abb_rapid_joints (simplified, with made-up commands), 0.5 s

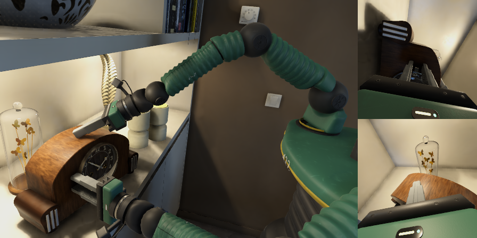R joints -13 56 -3 75 151 12 28, 797 -23 231, 83 25 -50, 29 -96 -1, 0. L joints 37 113 70 75 120 34 -134, 759 67 122, 93 -36 1, -1 0 100, 28. Torso joints 850. Base. Camera 454 585 559, 8 -93 -37, -99 -12 9
T_ROB_R: MoveAbsJ [-13.1,55.8,-2.7,75.0,150.8,12.1,28.4], v10, fine, tool0;
T_ROB_R: g_MoveTo 0.0;
T_ROB_L: MoveAbsJ [37.1,113.3,69.8,75.4,119.9,34.4,-133.9], v10, fine, tool0;
T_ROB_L: g_MoveTo 27.5;
Set_torso [850.4];
Set_base [0.0,0.0,0.0];

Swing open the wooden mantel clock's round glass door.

T_ROB_R: MoveAbsJ [-11.3,57.9,-0.1,72.7,148.6,8.7,28.8], v40, fine, tool0;
T_ROB_L: MoveAbsJ [36.5,113.1,70.0,74.2,119.7,33.7,-133.2], v10, fine, tool0;
T_ROB_L: g_MoveTo 0.0;
Set_torso [849.3];
Set_base [0.0,-0.1,0.0];
